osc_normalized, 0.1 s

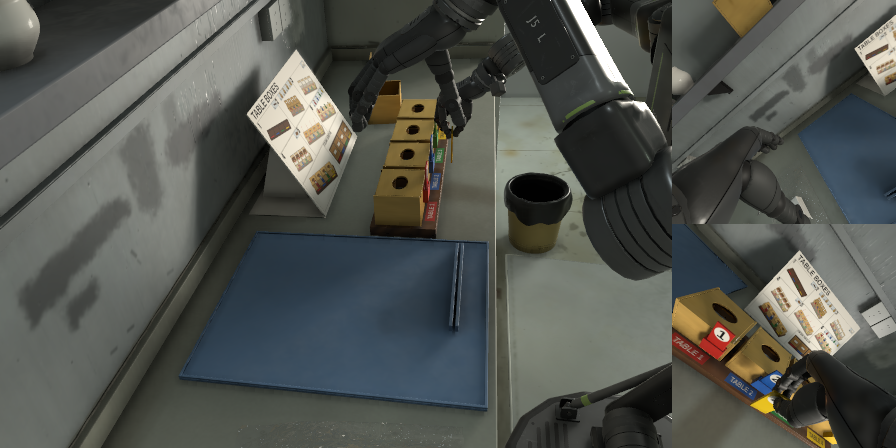R 425 -346 144, 9 -13 -99, 100 1 9, 0, tips 15 38 124, 24 51 125, 6 53 125, -10 43 56, -22 41 51. L 432 291 473, 0 0 -100, -100 0 0, 96, tips 15 12 123, 21 -106 124, 4 -106 125, -13 -107 122, -28 -104 102. Base. Camera 332 990 793, 24 -80 -56, -97 -23 -9

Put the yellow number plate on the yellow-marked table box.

[0.024, -0.144, 0.015, -0.010, 0.005, -0.005, 1.00, 0.000, 0.000, 0.000, 0.000, 0.000, 0.000, 0.000, 0.000, 0.000, 0.000, 0.000, 0.000, 0.000, 0.000, 0.000, 0.000, 0.000, 0.000, 0.000, 0.000, 0.000, -1.00, 0.000, 0.000, 0.000, 0.000, 0.000, 0.000, 0.000, 0.000, 0.000, 0.000, 0.000, 0.000, 0.000, 0.000, 0.000, 0.000, 0.000, 0.000]
